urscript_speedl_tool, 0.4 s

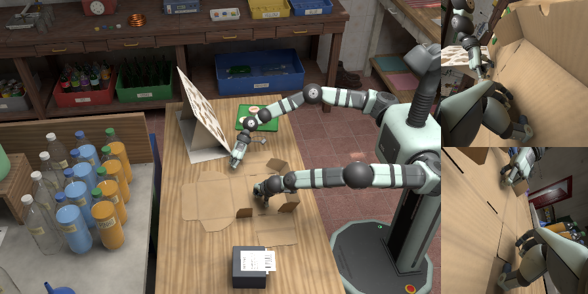R 3 1243 1294, -32 94 -8, -31 -18 -93, 26, tips 13 13 91, 13 65 92, 5 37 62, -8 34 55. L 105 1248 1099, -13 99 -7, 32 -2 -95, 25, tips 16 -13 90, 14 -64 90, 5 -37 63, -9 -34 55. Base. Camera 2069, -3 65 76, 100 5 0

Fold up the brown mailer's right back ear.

speedl(in_tool([-0.004, 0.002, 0.004, 0.00, 0.00, 0.00]), a=5) # right
rq_move(173) # right
set_thumb([0.000, 0.000, 0.000]) # right
set_index([0.000, 0.000, 0.000]) # right
set_middle([0.000, 0.000, 0.000]) # right
set_ring([0.000, 0.000, 0.000]) # right
speedl(in_tool([0.000, 0.000, 0.000, 0.00, 0.00, 0.00]), a=5) # left
rq_move(150) # left
set_thumb([0.000, 0.000, 0.000]) # left
set_index([0.000, -0.002, -0.002]) # left
set_middle([0.000, 0.000, 0.000]) # left
set_ring([0.000, 0.000, 0.000]) # left
set_base([0.000, 0.000, 0.000])
